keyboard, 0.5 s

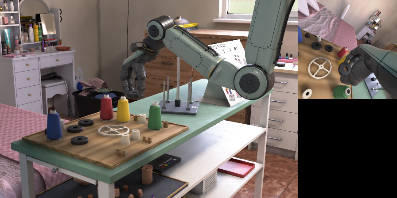R -50 312 1351, 0 100 1, -58 -1 81, 49, tips 19 21 149, 31 88 150, 8 89 150, -14 52 67. Base. Camera 464, 0 25 97, 100 -1 0

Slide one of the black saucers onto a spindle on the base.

> d47 r27 w109 i1 e2 j1 x15
